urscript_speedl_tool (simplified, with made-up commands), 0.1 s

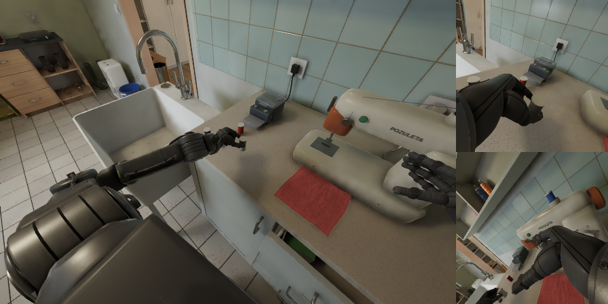R 317 245 175, -69 15 71, 71 -3 70, 81, tips 13 -10 103, 18 89 104, 3 90 105, -11 90 102, -24 88 86. L 47 416 434, 84 54 9, 11 0 -99, 13, tips 12 -21 104, 13 -56 105, 6 -38 53, -8 -35 48, -19 -35 43. Camera 499, 0 74 68, 100 0 0

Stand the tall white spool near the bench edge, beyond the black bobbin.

right: speedl(in_tool([0.000, 0.000, 0.000, 0.00, 0.00, 0.00]), a=5)
right: rq_move(0)
right: set_thumb([0.000, 0.000, 0.000])
right: set_index([0.000, 0.000, 0.000])
right: set_middle([0.000, 0.000, 0.000])
right: set_ring([0.000, 0.000, 0.000])
right: set_little([0.000, 0.000, 0.000])
left: speedl(in_tool([-0.042, 0.087, 0.080, -0.14, 0.03, 0.10]), a=5)
left: rq_move(255)
left: set_thumb([0.000, 0.000, 0.000])
left: set_index([0.000, 0.000, 0.000])
left: set_middle([0.000, 0.000, 0.000])
left: set_ring([0.000, 0.000, 0.000])
left: set_little([0.000, 0.000, 0.000])
